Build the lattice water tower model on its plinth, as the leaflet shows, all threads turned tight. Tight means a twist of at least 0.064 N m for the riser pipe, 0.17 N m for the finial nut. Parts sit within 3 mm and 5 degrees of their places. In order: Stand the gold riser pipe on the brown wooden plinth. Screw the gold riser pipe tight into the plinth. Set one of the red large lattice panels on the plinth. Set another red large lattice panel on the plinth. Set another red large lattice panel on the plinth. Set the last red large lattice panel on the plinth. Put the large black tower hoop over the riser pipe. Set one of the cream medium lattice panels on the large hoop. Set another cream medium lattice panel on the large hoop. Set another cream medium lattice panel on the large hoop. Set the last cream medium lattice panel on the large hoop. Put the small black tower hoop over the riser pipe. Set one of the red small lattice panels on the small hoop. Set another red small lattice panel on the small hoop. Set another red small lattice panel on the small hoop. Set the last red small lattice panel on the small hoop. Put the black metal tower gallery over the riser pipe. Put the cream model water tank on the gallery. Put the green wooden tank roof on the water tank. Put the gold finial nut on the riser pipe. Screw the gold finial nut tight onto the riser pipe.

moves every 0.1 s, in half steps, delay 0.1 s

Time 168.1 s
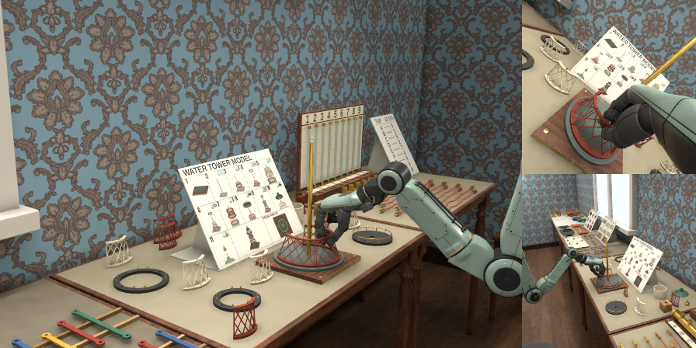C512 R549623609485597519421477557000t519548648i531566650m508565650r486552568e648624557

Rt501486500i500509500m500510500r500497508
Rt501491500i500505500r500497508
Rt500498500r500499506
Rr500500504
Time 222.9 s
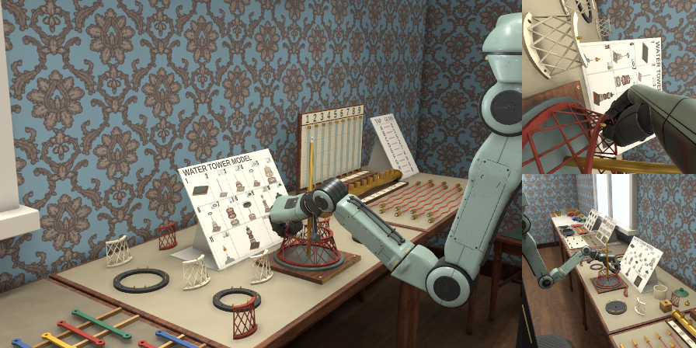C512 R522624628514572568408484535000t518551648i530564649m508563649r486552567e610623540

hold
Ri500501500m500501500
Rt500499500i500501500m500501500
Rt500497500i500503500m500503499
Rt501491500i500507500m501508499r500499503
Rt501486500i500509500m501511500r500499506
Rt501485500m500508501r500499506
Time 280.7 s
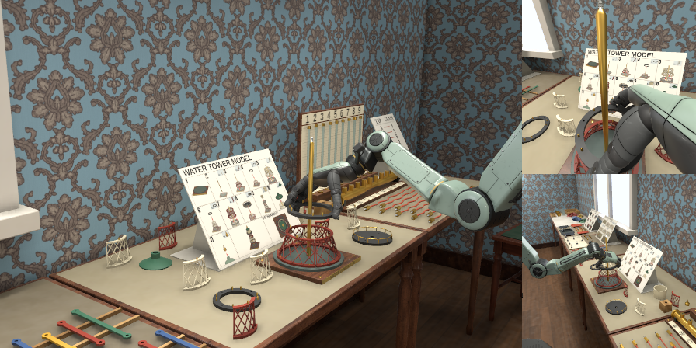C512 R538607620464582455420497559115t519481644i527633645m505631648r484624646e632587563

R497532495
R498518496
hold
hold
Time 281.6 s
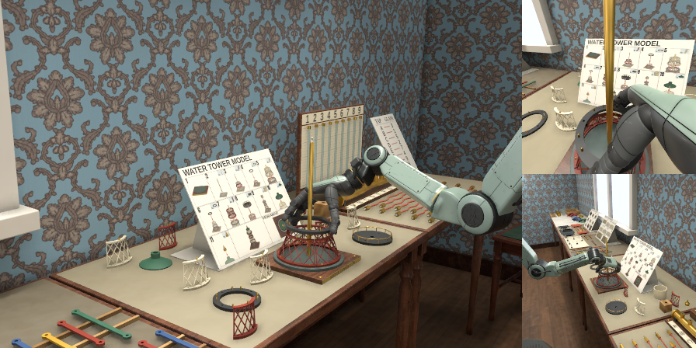C512 R536616618464582455420499560115t519481644i527633645m505631648r484624646e633588561

R501500498500500497500
hold
hold
Rr499508498
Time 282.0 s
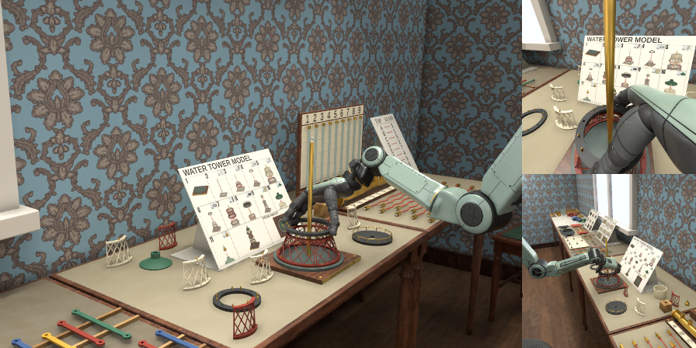C512 R536617618466582454420500560115t519481644i527633645m505631648r484624646e632588561

Rt498512502i498485504r499511497
Rr499512496
R500498500r500504499
Ri498485505r500498501
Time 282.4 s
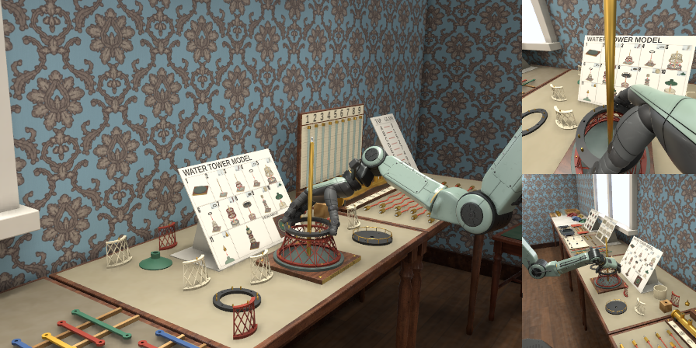C512 R536617618466582454420500560115t519481644i527633645m505631648r483636643e632588561

Rr500495502
hold
hold
hold
R500496500497500503500
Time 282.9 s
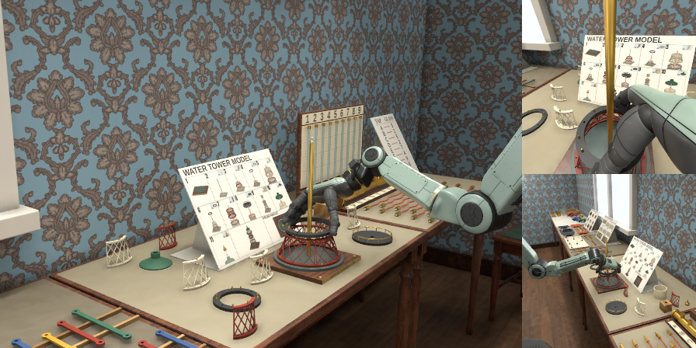C512 R536617618466582454420500560115t518481643i527633645m505631648r483632645e632588561

R500496500496500505500
R502498501495500503500
R502500501495502503500
R500502500
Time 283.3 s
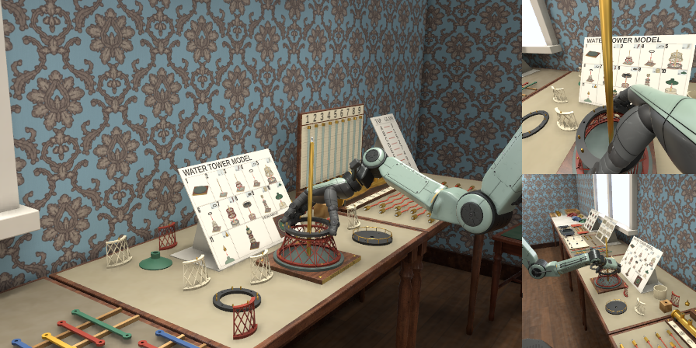C512 R536617618464580452420500560115t518481644i527633645m505631648r483632645e633588562

R500508500499500502500
R500510500499500502500
R502510501
R503506500
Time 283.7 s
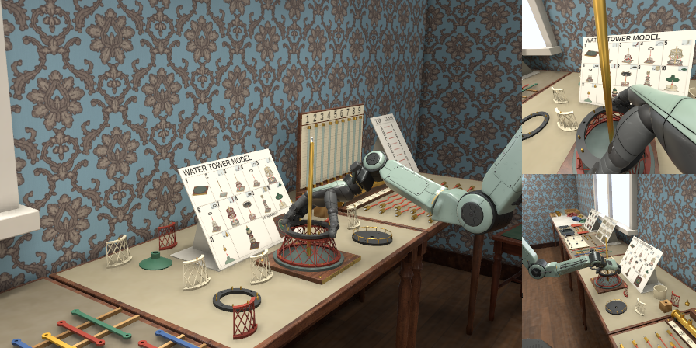C512 R536619618462578451421500561115t518481644i527633645m505631648r483632645e633588561

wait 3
R500502500t499506501i499493502m501493501
Rt500499500i500499500m500500501
Ri500501500m500501500r500501500
Rt500499499m500500499r500501499
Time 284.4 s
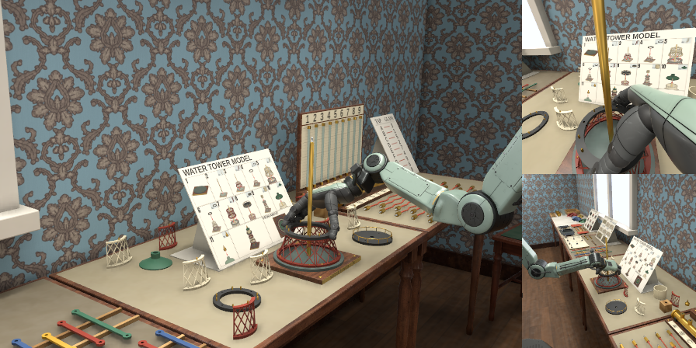C512 R536620618462578451421500561115t519480643i527634645m505632648r483631645e633588561

Ri500500499m500500499r500502499
Rt499499499i500501499m500501499r500502499
Rt499496497i500505496m500505496r500505497
Rt505490494i500508493m500508493r500509493
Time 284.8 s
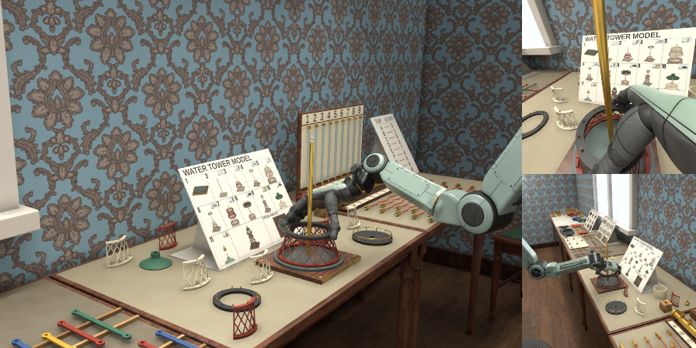C512 R536620618462578451421500561115t519478642i527635644m505633647r483633644e633588561

R500498500t502488493i500508493m500511491r501507493
Rt498493496m500507494r501506494
Rt497498499r500505495
hold
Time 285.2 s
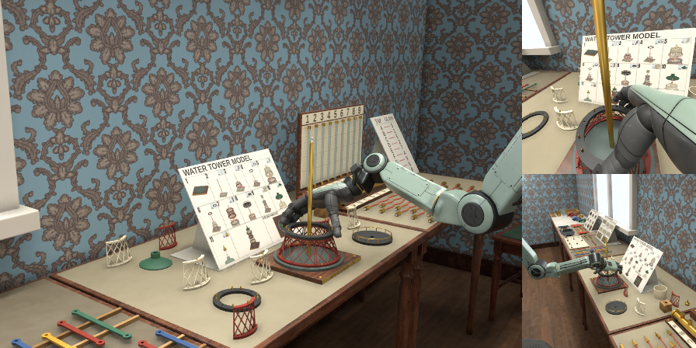C512 R536620618462578451421500561115t521466636i527644637m505644638r484642636e633588561

Rr500502498
hold
Ri500499501
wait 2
R500490500
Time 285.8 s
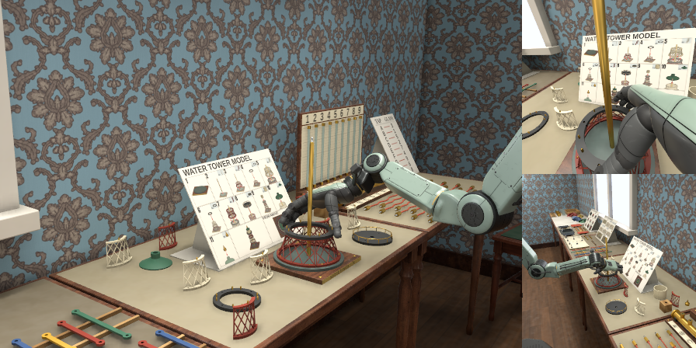C512 R536620618462578451421500561115t519468637i527644637m505644637r484645633e633588561

R500478500
R500472500
R500470500
R500468500
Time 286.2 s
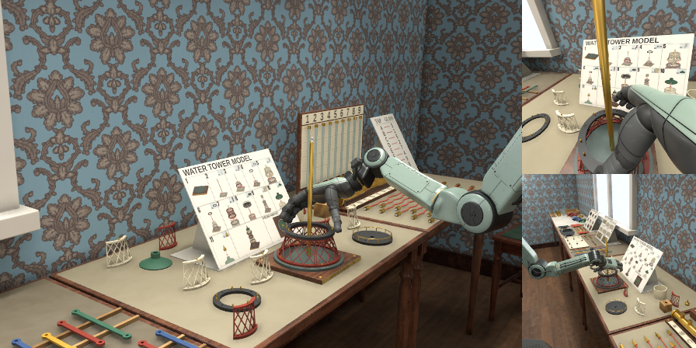C512 R536615618462578451421500561115t519468637i527644637m505644637r484645633e633588562

R500468500
R500480500
hold
hold
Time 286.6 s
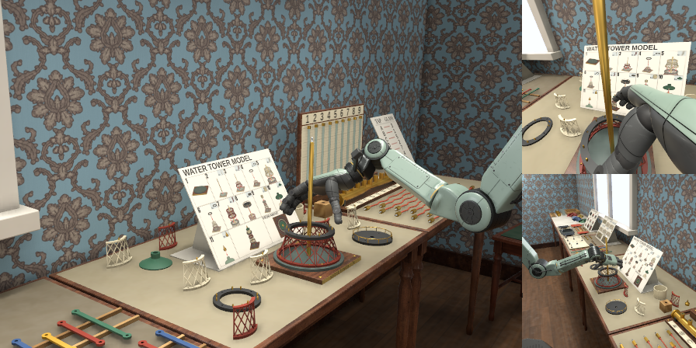C512 R536610618462578451421500561115t519468637i527644637m505644637r484645633e632588562

hold
Rt500502501i501498502m501499501r500498501
Rt501507505i502492507m501495505r499476506
Rt500514509i503485510m502488509r500426494
Rt500516509i503486509m503485510r502413464
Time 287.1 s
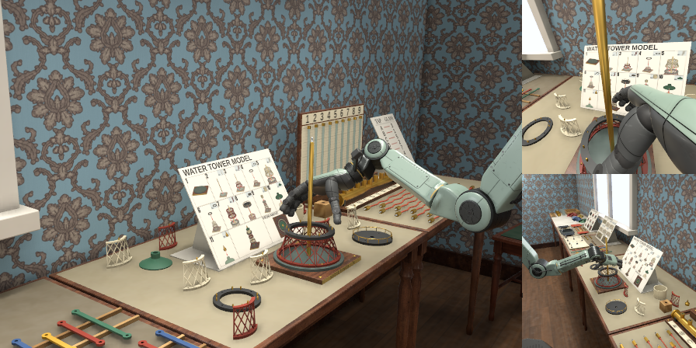C512 R536610618462578451421500561115t520472640i529639642m506641640r483629638e632587563

Rt503512506i501488506m502487508r503437444
Rt500507502i500495502r503476455
hold
Rr501499493
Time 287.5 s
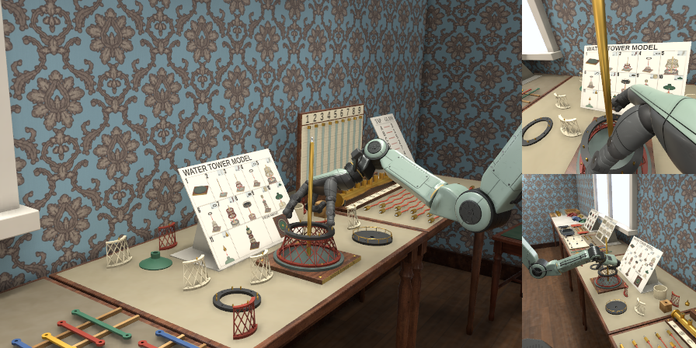C512 R536610618462578451421500561115t521486647i530624650m508627650r486549583e632587563

R500496500t499504502i501500500m500498500
R500480500t500507502i501498500m500494500r500500499
R498460499t500510502i500495500m500491500
R498438499t500510501i500493499m500490500
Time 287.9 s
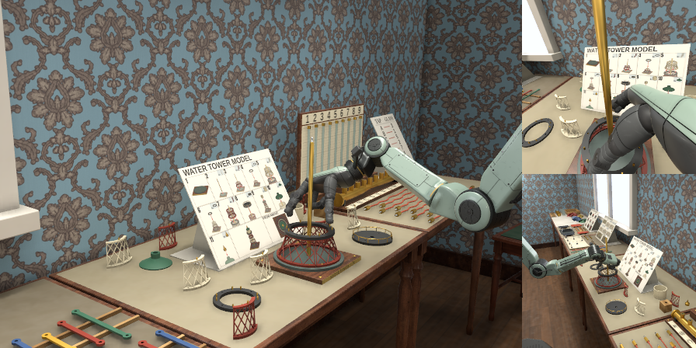C512 R536607618462578451421500561109t519492649i531617652m508622650r487548580e632587563

R497420497500498500500t500508500m500490500
R495406496t500506500m500489500
R493398497503498500500i500497499m500489500
R488396496t500502498i500493500m500489500
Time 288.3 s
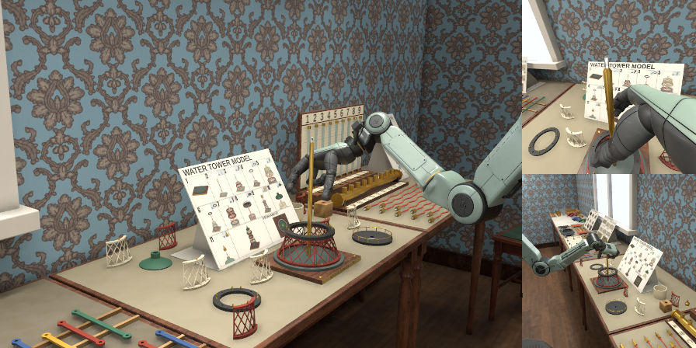C512 R535588618462579451420499561088t520503650i531612650m508608650r487548580e629584567

R485396493503498500500t500505499i500490500m500489500
R479398488t500508500i500490500m500489500
R473400486503496500500t500510500i500490500m500489500
R464404481504496501500t500511500i500490500m500489500
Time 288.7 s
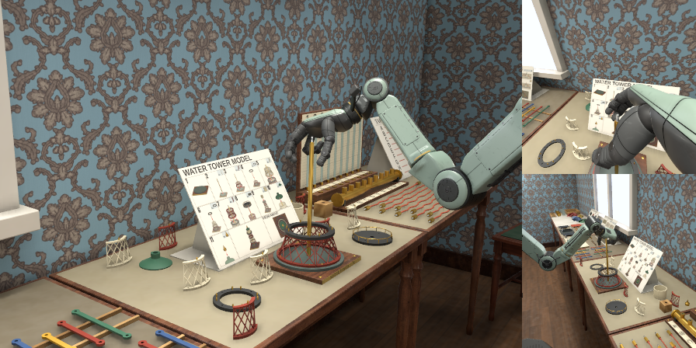C512 R531565616463580453420498560069t520509649i530600650m508594650r487548580e622577573

R456414475504496501500t500510500i500489500m500490500
R451440468506496499500t500510500i500489500m500490500
R448466463508496499500t500510500i500489500m500495500
R446498459508494499500t500510500i500494500m500495500
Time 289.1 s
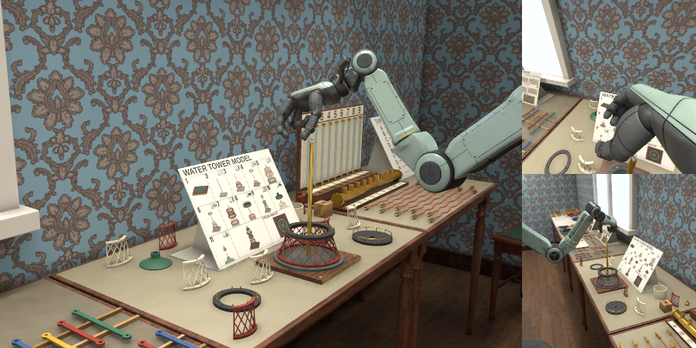C512 R521549610464582455418496557043t520522649i530586650m508581650r487548580e611567577

R447528457509494502500t500511500i500494500
R454558455509494502500t500502499i500497499m500497499
R461578456507494501500t500507498i500493498m500495498r500500498
R470590461506494502500t500502500i500498500m501500500r499500500
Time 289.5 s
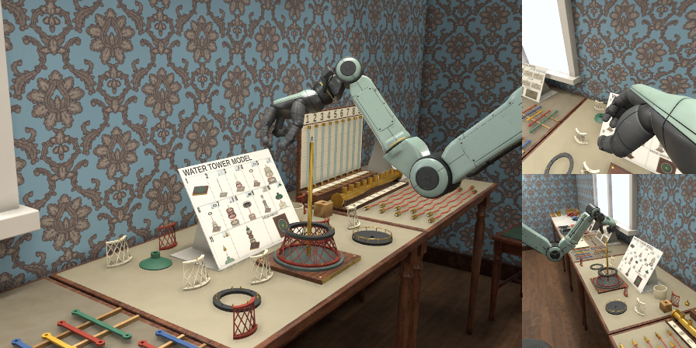C512 R510557600467585459415492552028t520531648i530579650m508577650r487548580e606569571

R479596465506496502500t500502500m501500500r499500500
R488602470504496501500t500507499i500498500m500498500r500500498
R493602477502496501500t500501500i500501500m500501500r501500501
R498604483502496501500i500501500
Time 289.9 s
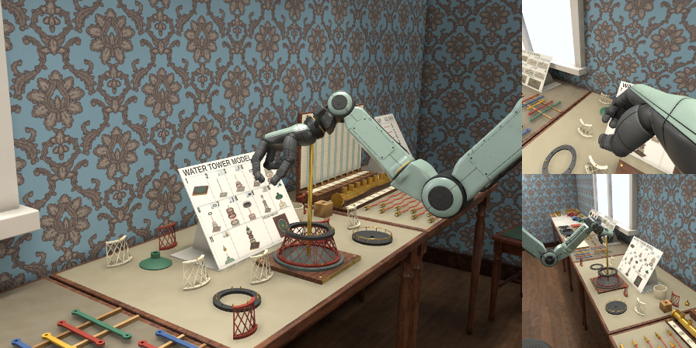C512 R506579593468586461413490548019t520537648i531576650m508575649r486548578e610578561

R503604487m500503501
R503604493499498502500
R504602498497496503500
R505594507497498503500
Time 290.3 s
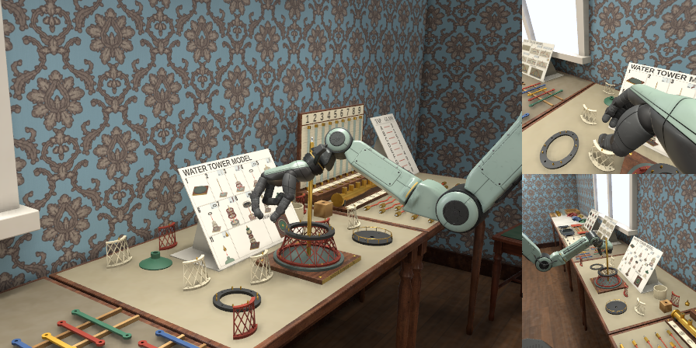C512 R506600591469586460412489546023t520535648i531577650m508578650r487548580e617585555

R501582511496498502500
R498560509
R498540506497500500500
R499520504
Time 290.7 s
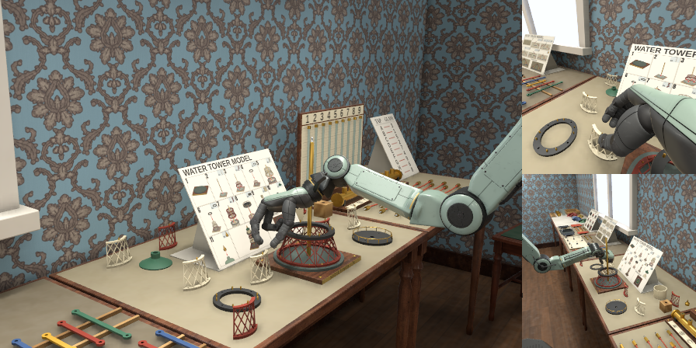C512 R506619592469584457411490544023t520535648i531577650m508578650r487548580e620586554

hold
hold
hold
R498516496
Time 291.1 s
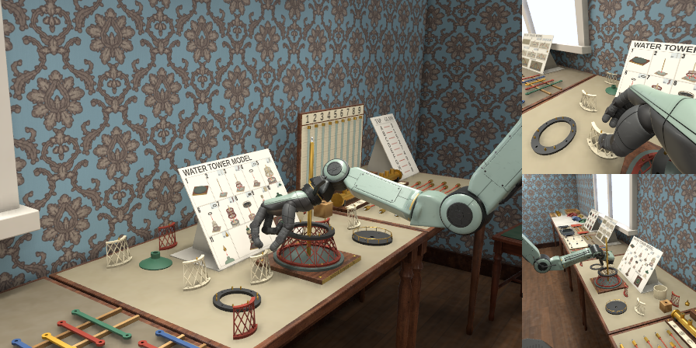C512 R506620593468584456411490545023t520535648i531577650m508578650r487548580e620586554

R497532495502502501500
R497536495
R498530496
R500518497
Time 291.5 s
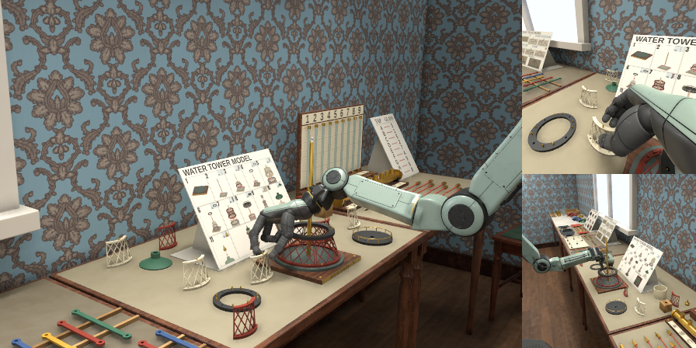C512 R505626592468584457412489545023t520535648i531577650m508578650r487548580e620586554

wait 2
R500500500
Rt500501500i500499500m500498500
Rt500504500i500495500m500495500
Rm500495500
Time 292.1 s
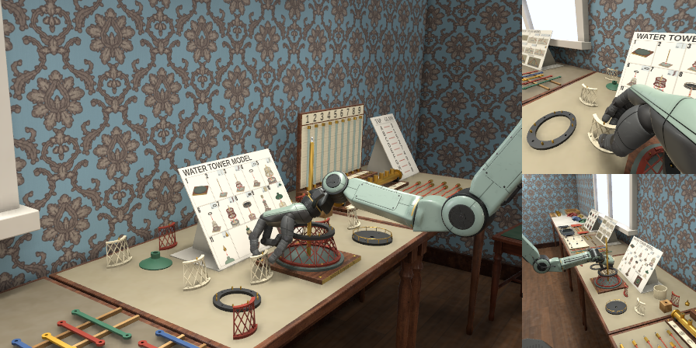C512 R505628591468584457412489545023t520535648i531577650m508578650r487548580e620587553

Rt500504500i500495500m500494500
Rt500503500i500495500m500494500
Rt500503501i500495500m500494500
Rt500503501i500495500m500494500
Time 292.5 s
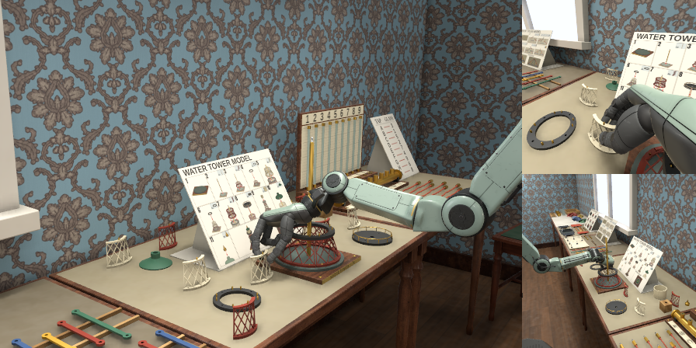C512 R505628591468584457412489545012t520540648i531571650m508570650r487548580e620587553

Rt500504500i500494500m500494500
Rt499506500i500494500
Rt499506500i500495500
Rt500504499i499498499m500498499r500500499
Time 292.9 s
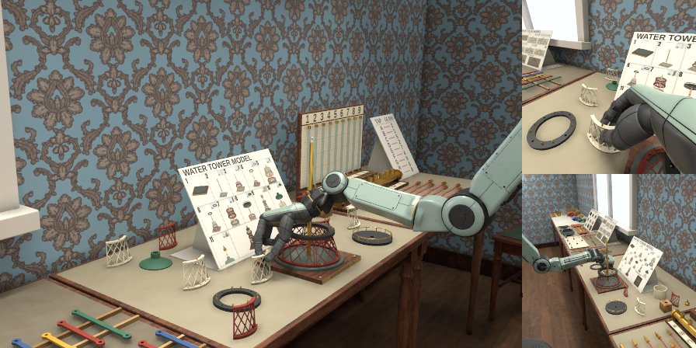C512 R505628591468584457412489545002t520543649i531565651m508563650r487548580e620587553

Rt501510496i498495497m499494497r500500497
Rt502516493i498492496m499491495r500500496
Rt502517493i498491496r500500496
Rt502517494m499492496r500500496
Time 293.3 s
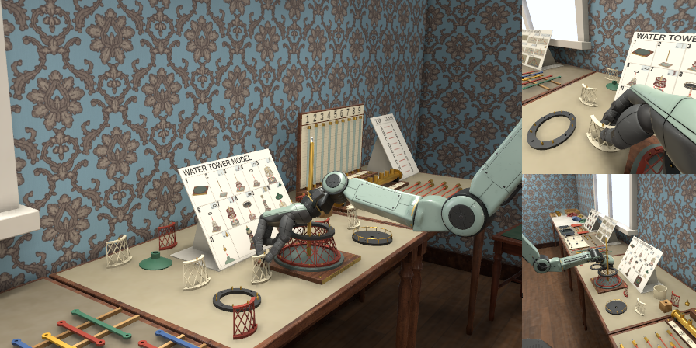C512 R505628591468584457412489545000t519546648i530564650m508562650r487548577e620587553

Rr500500497
R500496500m499492496r500500497
R502482501r500501497
R503468505
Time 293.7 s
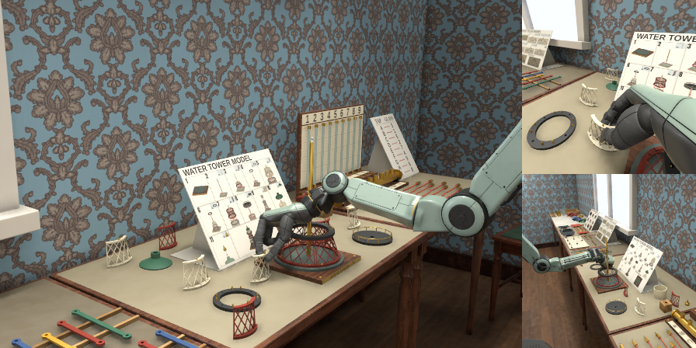C512 R505628591468584457412489545000t519546648i530563649m508562649r487549573e620587553

R503462505i499492497r500501497
R503464505
R503480503t503517494r499501498
hold
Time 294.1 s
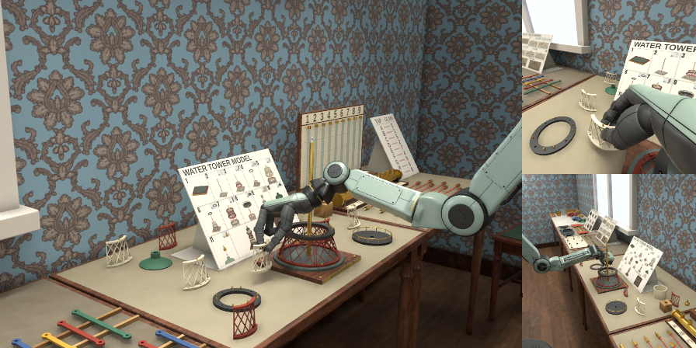C512 R506621592467584457412489546000t519546648i530563649m508562649r487550569e620586554

R500500500r500502498
hold
R500498500
R503494500501506498500
